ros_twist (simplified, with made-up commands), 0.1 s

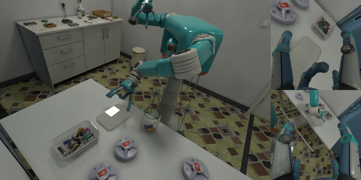R 322 -30 414, 21 73 -64, 88 -44 -21, 126, tips 0 -73 123, 72 0 123, 0 72 123, -72 0 123. L 489 410 105, 58 54 -61, 47 38 79, 47, tips 0 78 121, 76 0 122, 0 17 79, -76 0 122. Camera 515 966 615, -16 -78 -61, -99 12 10

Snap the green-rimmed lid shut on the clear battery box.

right_twist: {linear: {x: 0.000, y: 0.000, z: 0.000}, angular: {x: 0.00, y: 0.00, z: 0.00}}
right_gripper: {position: 0.126}
right_thumb: {thumb_x: 0.000, thumb_y: 0.000, thumb_z: 0.000}
right_index: {index_x: 0.000, index_y: 0.000, index_z: 0.000}
right_middle: {middle_x: 0.000, middle_y: 0.000, middle_z: 0.000}
right_ring: {ring_x: 0.000, ring_y: 0.000, ring_z: 0.000}
left_twist: {linear: {x: 0.001, y: 0.003, z: -0.002}, angular: {x: 0.01, y: -0.05, z: 0.09}}
left_gripper: {position: 0.048}
left_thumb: {thumb_x: 0.000, thumb_y: 0.000, thumb_z: 0.000}
left_index: {index_x: 0.000, index_y: 0.000, index_z: 0.000}
left_middle: {middle_x: 0.000, middle_y: 0.000, middle_z: 0.000}
left_ring: {ring_x: 0.000, ring_y: 0.000, ring_z: 0.000}
